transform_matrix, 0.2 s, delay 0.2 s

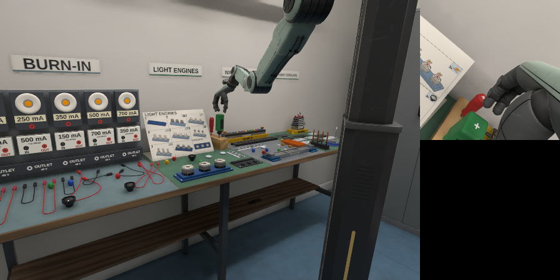R 612 -564 1057, 0 0 -100, 91 -41 0, 51, tips 19 21 149, 30 92 150, 8 91 150, -13 49 79. Base. Camera -24 826 1233, 44 -86 -24, -89 -46 2
matrix: 0.412 0.911 0.002 0.612 0.911 -0.412 0.001 -0.564 0.002 0.001 -1.000 1.057; gripper: 0.051; thumb: 0.019 0.021 0.149; index: 0.030 0.092 0.150; middle: 0.008 0.091 0.150; ring: -0.013 0.049 0.079
base: 0.000 0.000 0.000

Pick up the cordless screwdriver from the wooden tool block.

matrix: 0.411 0.911 0.002 0.616 0.911 -0.411 0.000 -0.560 0.000 0.001 -1.000 1.038; index: 0.030 0.091 0.151; ring: -0.013 0.049 0.080
